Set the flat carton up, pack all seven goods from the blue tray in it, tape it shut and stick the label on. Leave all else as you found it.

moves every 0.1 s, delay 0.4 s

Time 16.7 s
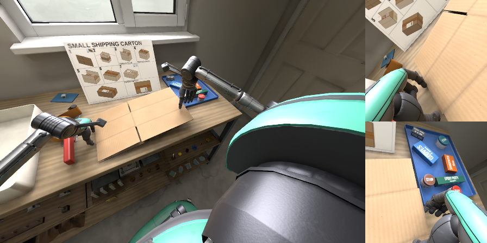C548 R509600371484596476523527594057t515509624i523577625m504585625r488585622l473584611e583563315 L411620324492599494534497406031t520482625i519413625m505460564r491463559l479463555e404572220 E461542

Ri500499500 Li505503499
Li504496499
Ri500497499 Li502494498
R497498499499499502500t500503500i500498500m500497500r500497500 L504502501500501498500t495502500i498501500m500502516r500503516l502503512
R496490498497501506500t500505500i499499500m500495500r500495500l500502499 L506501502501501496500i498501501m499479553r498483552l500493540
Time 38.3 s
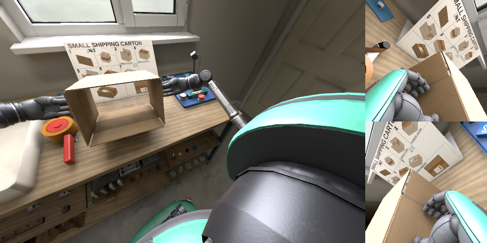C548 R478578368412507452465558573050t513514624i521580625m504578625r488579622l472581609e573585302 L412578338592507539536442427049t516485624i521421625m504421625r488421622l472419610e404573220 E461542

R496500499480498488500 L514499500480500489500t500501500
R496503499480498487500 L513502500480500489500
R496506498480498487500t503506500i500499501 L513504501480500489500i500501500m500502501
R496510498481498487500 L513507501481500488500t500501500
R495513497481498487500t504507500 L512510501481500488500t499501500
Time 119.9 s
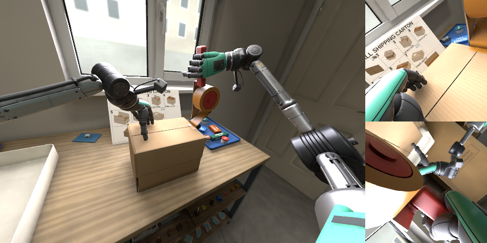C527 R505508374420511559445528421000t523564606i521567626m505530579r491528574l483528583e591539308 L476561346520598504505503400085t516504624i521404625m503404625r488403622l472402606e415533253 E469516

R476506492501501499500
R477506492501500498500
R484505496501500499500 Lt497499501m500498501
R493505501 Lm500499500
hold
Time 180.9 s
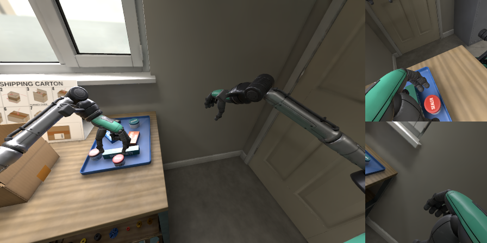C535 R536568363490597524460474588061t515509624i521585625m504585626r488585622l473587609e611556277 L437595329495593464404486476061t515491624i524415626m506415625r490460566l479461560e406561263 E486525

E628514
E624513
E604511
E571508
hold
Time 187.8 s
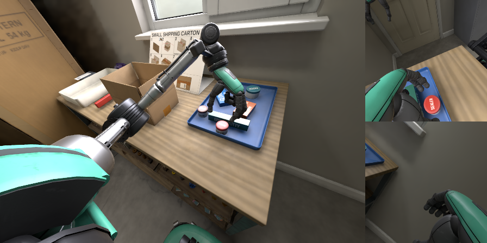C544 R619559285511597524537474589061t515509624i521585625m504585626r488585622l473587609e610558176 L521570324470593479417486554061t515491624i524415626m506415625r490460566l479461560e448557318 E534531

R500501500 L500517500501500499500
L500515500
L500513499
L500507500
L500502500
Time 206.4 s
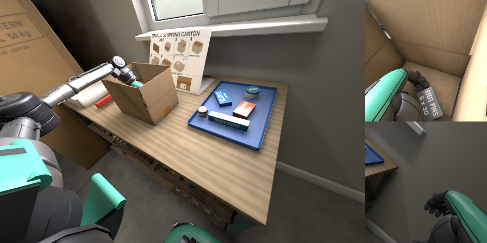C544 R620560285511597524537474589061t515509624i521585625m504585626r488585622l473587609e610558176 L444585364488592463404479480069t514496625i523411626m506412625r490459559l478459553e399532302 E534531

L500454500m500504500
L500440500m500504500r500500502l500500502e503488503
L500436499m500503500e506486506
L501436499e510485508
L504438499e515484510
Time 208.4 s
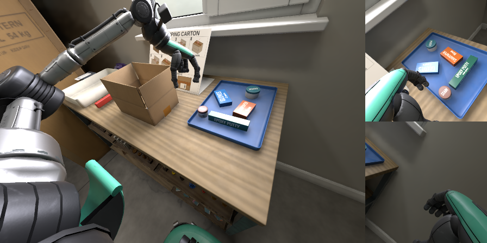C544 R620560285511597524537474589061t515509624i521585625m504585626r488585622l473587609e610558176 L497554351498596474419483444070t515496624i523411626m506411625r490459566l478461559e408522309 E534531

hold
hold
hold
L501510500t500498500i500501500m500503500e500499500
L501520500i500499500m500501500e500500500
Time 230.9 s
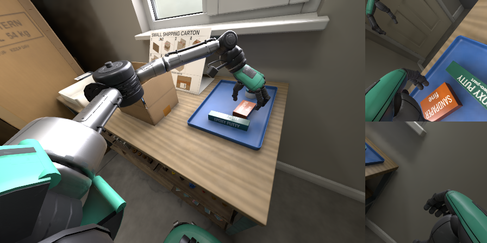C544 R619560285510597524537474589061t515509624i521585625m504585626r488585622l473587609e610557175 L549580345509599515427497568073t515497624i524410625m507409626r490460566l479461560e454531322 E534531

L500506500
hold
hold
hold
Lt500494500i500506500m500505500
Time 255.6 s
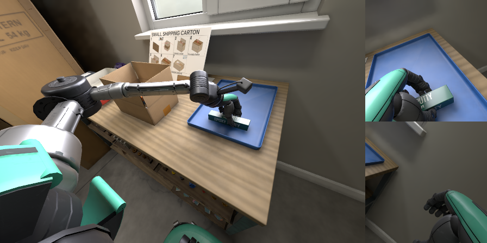C544 R619559285511597524537474589061t515509624i521585625m504585626r488585622l473587609e610558175 L535586329527594478445496417027t515475625i524434626m506434626r490460566l479461559e422533317 E534531

Lt501484496i499510498m500509498r500500497l501499498
Lt501485496l501499498
Lr500500497l500500498
Ll500500498
L500485500r499500497l500500498
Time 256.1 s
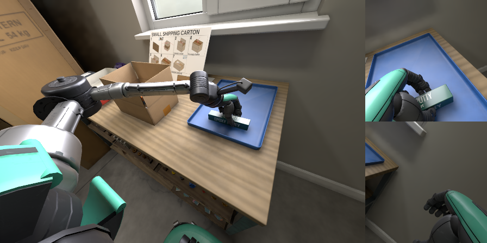C544 R619559285511597524537474589061t515509624i521585625m504585626r488585622l473587609e610557175 L534587329527594478445496417025t515473624i524433625m506433625r491460562l479461556e422533317 E534531

L500460500e498485499
L496442501t502484496m499508497r500499498l500499498e494478497
L490437505
L479444511
L468451518r499499499l500499499
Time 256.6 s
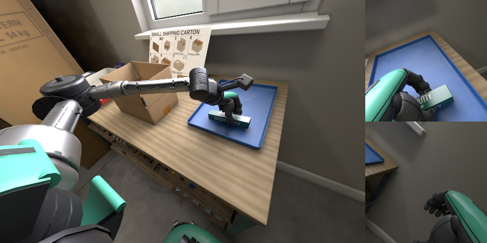C544 R619560284510597524537474589061t515509624i521585625m504585626r488585622l473587609e610557175 L534582329527594478445496416025t515474624i524434625m507433626r490460558l479460553e422532317 E534531

L460458523499500501500
L455463526
L452466527499500501500r500498500
L452468527
L452469527499500501500
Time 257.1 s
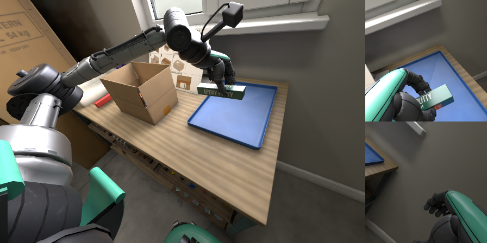C544 R619560285510597524537474589061t515509624i521585625m504585626r488585622l473587609e610558175 L522551337527594478445496417025t515474624i524434625m506433625r490459556l478459551e413524312 E534531

L451470528
L450473528
L449477529499500501500
L447484530
L446490530e495499494
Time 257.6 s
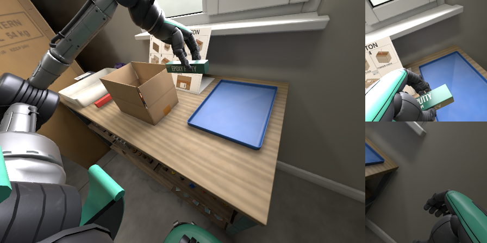C544 R619560285510597524537474589061t515509624i521585625m504585626r488585622l473587609e610558175 L499535350526594477445494417025t515474624i524434625m506433625r490457556l478458551e404524306 E534531

L446494531500500501500e497498496
L446496531500500501500e501497499
L446500531499500501500e504497502
L446503531e506496505
L452515527500500502500e504498504
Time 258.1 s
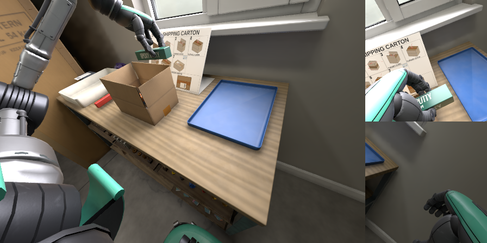C544 R620560285511597524537474589061t515509624i521585625m504585626r488585622l473587609e610558175 L468526368526593475445493417025t515474624i524434625m506433625r490457556l478458551e400525302 E534531

L461532522
L474547515
L487557508
L496561502
L499560500
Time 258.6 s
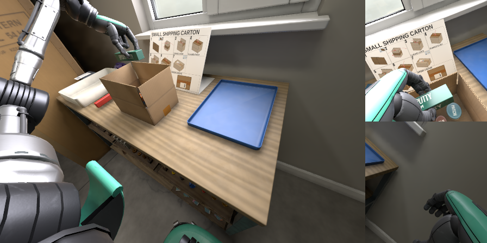C544 R619560285511597524537474589061t515509624i521585625m504585626r488585622l473587609e610558175 L441533383524593474444491417025t515474624i524434625m506433625r490457556l478458551e401524303 E534531

L500552499
L501540499
L501529500
L501521500500500500500
L500514500
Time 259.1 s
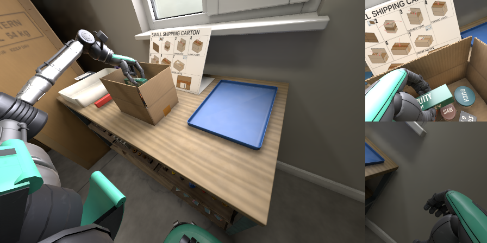C544 R619560285511597524537474589061t515509624i521585625m504585626r488585622l473587609e610558175 L438561385524594474445491417025t515474624i524434625m506433625r490457556l478458551e395530298 E534531

hold
hold
hold
Lt502488497i499507498m500506498
Lt501496499i500502499m500502499
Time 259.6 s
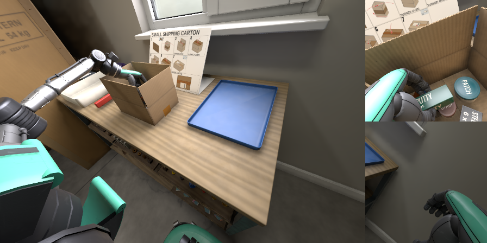C544 R619560285511597524537474589061t515509624i521585625m504585626r488585622l473587609e610558175 L438574385524593474445491417025t515474624i524434625m506434625r490457556l478458551e394532296 E534531

Lt500501500i500499500m500499500
Lt500501500i500499500m500499500
Lt500501500i500498500m500498500
Lt500502500i500497500m500497500
Lt500505500i500494500m500494500r500501501l500501501
Lt500505500r500500503
Lt500503500r500502506l500501504
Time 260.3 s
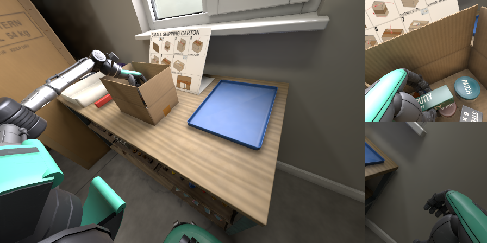C544 R619560285511597524537474589061t515509624i521585625m504585626r488585622l473587609e610558175 L438574385524594474445491417029t515476624i524432625m506432625r490457556l478458551e394532296 E534531

L500500499r500501503
L500499499r500503504l501501506
L500494500r500502504
L500486500l501501504
L500471500r500500502
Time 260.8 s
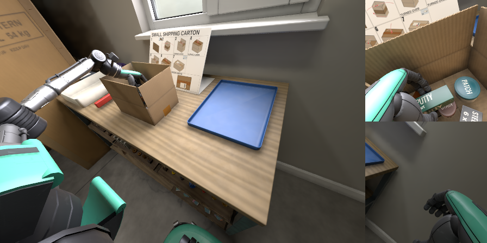C544 R619560285511597524537474589061t515509624i521585625m504585626r488585622l473587609e610558175 L438574385524594474445491417040t515481624i524426625m506426625r490458559l478460552e394532296 E534531

L500456500r500499501
L500449500r500499501
L500449499
L500450499
Re500501500 L500450500e514486513
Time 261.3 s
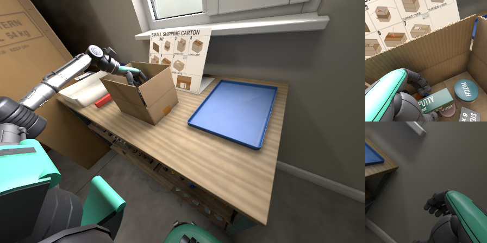C544 R619560285511597524537474589061t515509624i521585625m504585626r488585622l473587609e610558175 L438568384524594474445491417040t515481624i524426625m506426625r490461565l479461559e394531297 E534531

L500449500e517482514
L500452500e518482512
L501471499
L500490499
L499499500
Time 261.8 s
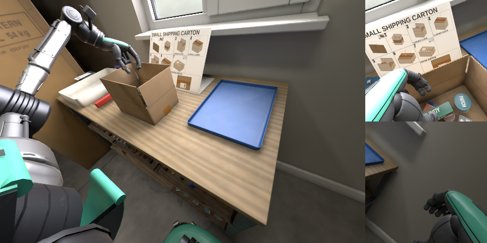C544 R619560285511597524537474589061t515509624i521585625m504585626r488585622l473587609e610558175 L438541385524594474445491417040t515481624i524426625m506426625r490460566l479461560e399526302 E534531

hold
R500499500500499500500t500497500i500502500m500502499r500503500l500503500 L503500499500501500500t500502500i500497500m500497500
R502500501500493500500t500492500i500508500m500508499r500509500l500507498 L518503491503505499500t500508500i500491500m500491500
R504500502499487500500t500487500i500513500m500513499r500513500l500511496 L535506483506511498500t500513500i500486500m500487500
R506500502499483500500t500486500i500512501m500515500r500515500l500511495 L545507477507515498500t500517500i500484500m500484500
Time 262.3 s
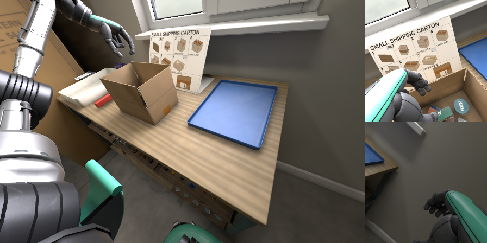C544 R619560285511597524537474589061t515509624i521585625m504585626r488585622l473587609e610558175 L438527384524594474445491417040t515481624i524426625m506426625r490460566l479461560e404521306 E534531

R507498503500481500500t500489500 L550507474508516498500t500518500i500483500m500483500
R507499504500480500500i500504500 L552508472508517498500t500516500i500486500m500484500
R506500504499480500500i500503499r500502500 L552509471508517497500
R506500504499480500500 L552510471508517497500i499496499
R506499504499480500500 L551510471508517497500
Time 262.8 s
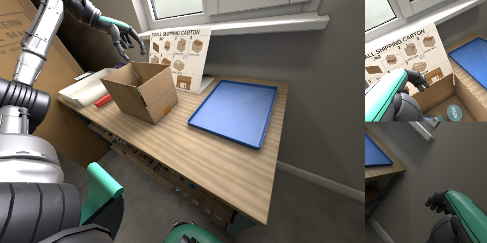C544 R621560285507597524522475594087t515496624i521598626m504598625r488598622l473598606e610557175 L450530379522595477433498425066t515493625i524412626m506412626r490460566l479461560e401524303 E534531

R506500504499480500500 L551509470508517497500i500499500
R506500504499479500500 L551509469508517497500e505499506
R506499504499479500500 L550510469508517497500e507496508
R506499504499480500500 L550510468508518497500
R506500504499480500500 L549511468508518497500
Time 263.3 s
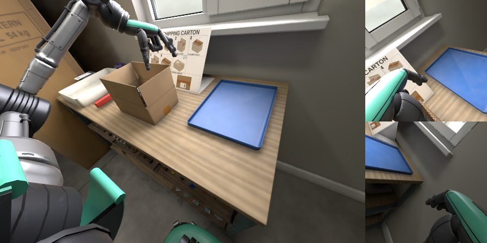C544 R624559288497597524486476596096t515491624i521600626m504603625r487604622l472602604e611558183 L478535364519597486414510450096t515509624i523399626m506397626r490460566l479461560e399527302 E534531

R506500505499480500500 L548511468508517497500
R505499505499481500500 L545511470508516498500
R504499503499483500500 L538510474507514498500e518496512
R503499502500490500500 L523505484504509498500e509497506
hold
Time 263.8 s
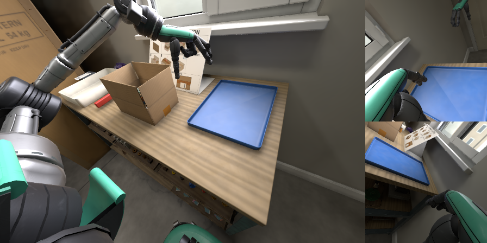C544 R627559290488597520447477582096t515491624i520600626m504603625r487604622l472602604e611555201 L507541346521598495403520485096t515509624i524397625m506397626r490460566l479461560e406526308 E534531

hold
hold
R499499499 L500498500
R499492499e496496503 L500492499e502504501
R499482499500500499500e492487507 L499483498501500500500e504503501
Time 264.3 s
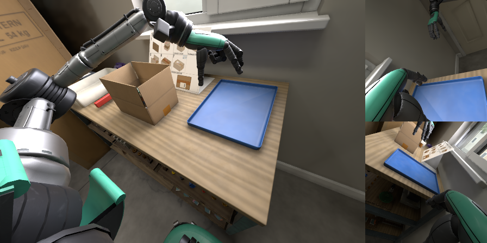C544 R629559291484597517432477570096t515491624i520600626m504603625r487604622l472602604e610551209 L520544337522597499403522504096t515509624i524397625m506397626r490460566l479461560e411525311 E534531

R499473498e489477508 L498475498e506499500
R499472498e489473508 L498472499e508496500
R499476499e490473507 L500475500e509496499
R500481501e490474507 L501480501e509496498
R501484501e490475506 L501484502e510498497
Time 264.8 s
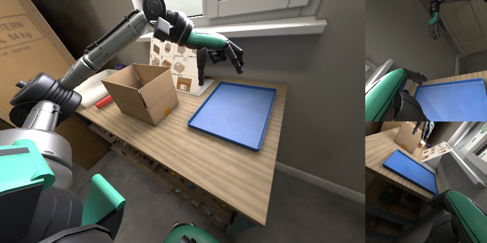C543 R629558292485597517432477570096t515491624i520600626m504603625r487604622l472602604e609552211 L521544338523597499403523504096t515509624i524397625m506397626r490460566l479461560e413530313 E534531

R500490501e490477505 L501490502e509500496
R500499501499500501500e492488504 L501498501e509506497
L500502500e505507499
L501503501499500500500
L501498501
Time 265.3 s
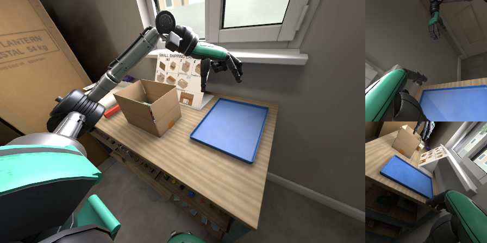C540 R634561297485597517433477571096t515491624i520600626m504603625r487604622l472602604e607552221 L526547345523597499403523505096t515509624i524397625m506397626r490460566l479461560e424544319 E534531

hold
hold
B499503500
B498507499
B497511498
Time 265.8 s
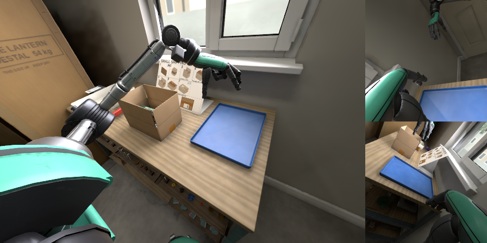C539 R635565299484597516433477571096t515491624i520600626m504603625r487604622l472602604e607554223 L527551346523597498403523505096t515509624i524397625m506397626r490460566l479461560e426549320 E534531

B496516498
B495521497
B494525496
B493529496
B493533496
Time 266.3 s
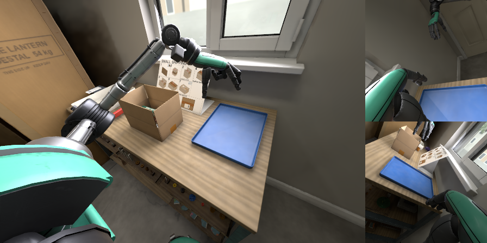C539 R635565299484597516433477571096t515491624i520600626m504603625r487604622l472602604e607554223 L527550346523597499403523505096t515509624i524397625m506397626r490460566l479461560e426549320 E534531

B492537495
B490541494
B489545494
B489548493
B489550493
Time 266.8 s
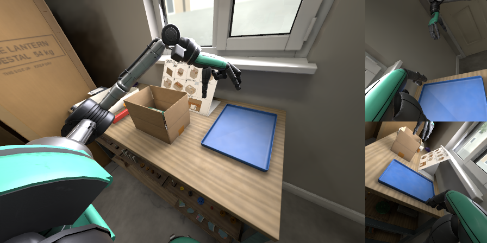C539 R635565299484597516433477571096t515491624i520600626m504603625r487604622l472602604e607554223 L527550346523597499403523505096t515509624i524397625m506397626r490460566l479461560e426549321 E534531

B488553493
B487555492
B487557492
B486559492
B486560491
